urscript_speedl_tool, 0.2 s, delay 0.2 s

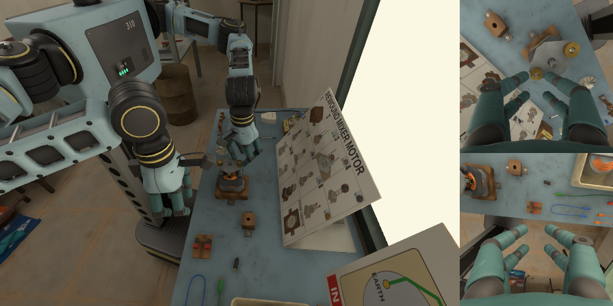R -134 368 241, 0 100 -1, 2 -1 -100, 24, tips 19 -20 131, 19 20 131, -19 21 131, -19 -20 131. L 7 466 456, 0 100 1, -72 -1 70, 22, tips 18 20 131, 19 -19 131, -19 -19 131, -19 19 131. Base. Camera 619, -5 70 71, 100 7 0

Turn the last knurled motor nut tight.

speedl(in_tool([0.000, 0.000, 0.000, 0.00, 0.00, 0.00]), a=5) # right
rq_move(200) # right
set_thumb([0.000, 0.000, 0.000]) # right
set_index([0.000, 0.000, 0.000]) # right
set_middle([0.000, 0.000, 0.000]) # right
set_ring([0.000, 0.000, 0.000]) # right
speedl(in_tool([0.000, -0.001, 0.014, 0.00, 0.00, 0.00]), a=5) # left
rq_move(202) # left
set_thumb([0.000, 0.000, 0.000]) # left
set_index([0.000, 0.000, 0.000]) # left
set_middle([0.000, 0.000, 0.000]) # left
set_ring([0.000, 0.000, 0.000]) # left
set_base([0.000, 0.000, 0.00])
